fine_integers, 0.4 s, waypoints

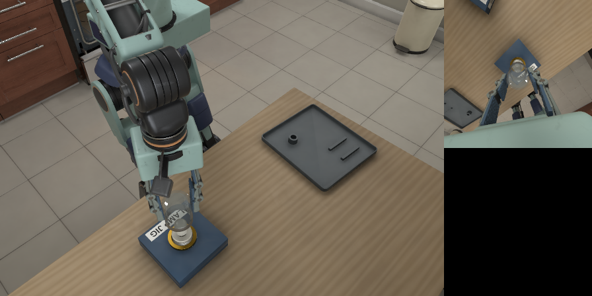R 520 -324 157, 0 0 -100, -47 -88 0, 51. Base. Camera 842 -527 729, -47 46 -75, 71 71 -1
52025,-32352,15653,30435,-7655,-66,5082,0,0,0

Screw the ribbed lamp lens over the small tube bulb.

51958,-32292,14752,30435,-7668,-68,4513,-12,14,0
